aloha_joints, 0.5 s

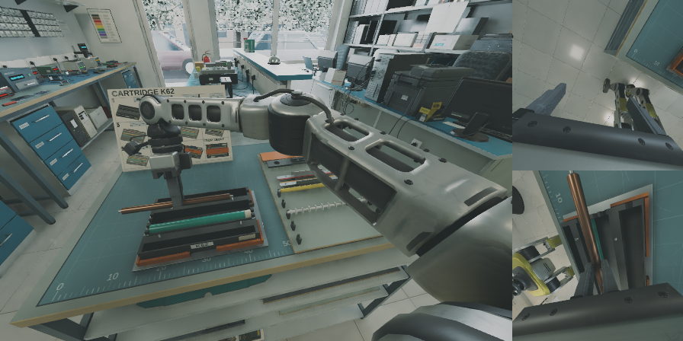R joints 94 2 -97 50 117 -97 -27, 482 4 100, -36 9 -93, 90 -23 -37, 15. L joints 2 113 11 113 116 -92 25, 334 391 220, 0 0 -100, 0 -100 0, 110. Torso joints 416. Base. Head -25 37. Camera 119 -36 423, 72 -34 -60, -42 -91 0
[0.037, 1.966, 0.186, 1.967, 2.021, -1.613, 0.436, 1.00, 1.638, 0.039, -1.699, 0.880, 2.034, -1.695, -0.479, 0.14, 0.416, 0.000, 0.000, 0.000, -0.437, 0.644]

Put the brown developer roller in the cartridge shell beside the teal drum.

[0.037, 1.964, 0.184, 1.968, 2.018, -1.611, 0.436, 1.00, 1.616, 0.185, -1.755, 1.060, 2.019, -1.654, -0.463, 0.00, 0.417, 0.000, 0.000, 0.000, -0.437, 0.644]
